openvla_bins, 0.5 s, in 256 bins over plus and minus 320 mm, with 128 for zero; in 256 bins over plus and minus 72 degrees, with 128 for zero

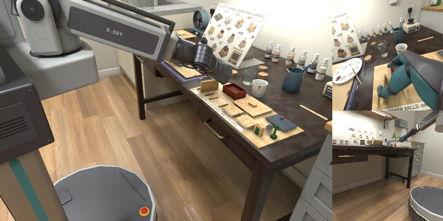R 215 -151 995, -8 15 99, 99 9 6, 38, tips 15 8 122, 15 86 123, 6 36 86, -8 31 78, -18 32 70. Base. Camera 1267, -2 -84 -54

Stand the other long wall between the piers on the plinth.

130 125 133 98 157 167 53 128 131 128 128 123 128 128 128 128 128 128 128 128 128 128 128 128 128
